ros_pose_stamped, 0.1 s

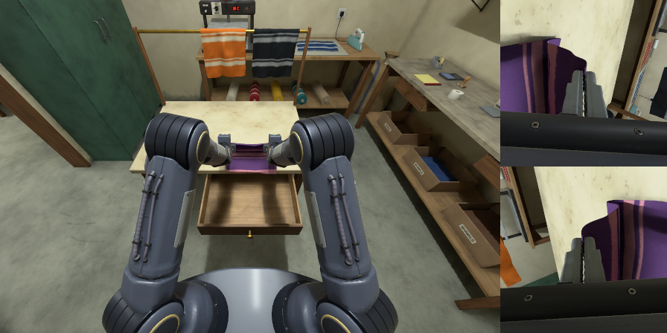R 687 -100 913, 85 0 -52, -52 0 -85, 2. L 687 105 913, 85 0 -52, 52 0 85, 2. Base. Head 0 50. Camera 51 0 1509, 64 0 -77, 0 -100 0
right_pose: {position: {x: 0.6872, y: -0.1002, z: 0.9133}, orientation: {x: -0.615, y: 0.618, z: -0.347, w: 0.346}}
right_gripper: {position: 0.0018}
left_pose: {position: {x: 0.6872, y: 0.1048, z: 0.9132}, orientation: {x: 0.617, y: 0.618, z: 0.344, w: 0.345}}
left_gripper: {position: 0.0019}
base: {forward: 0.0000, left: 0.0000, turn_left: 0.000}
head: {pan: 0.000, tilt: 0.872}

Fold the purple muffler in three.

right_pose: {position: {x: 0.6709, y: -0.1002, z: 0.8980}, orientation: {x: -0.608, y: 0.610, z: -0.360, w: 0.359}}
right_gripper: {position: 0.0000}
left_pose: {position: {x: 0.6708, y: 0.1048, z: 0.8978}, orientation: {x: 0.610, y: 0.606, z: 0.359, w: 0.362}}
left_gripper: {position: 0.0000}
base: {forward: -0.0001, left: 0.0000, turn_left: 0.000}
head: {pan: 0.002, tilt: 0.871}
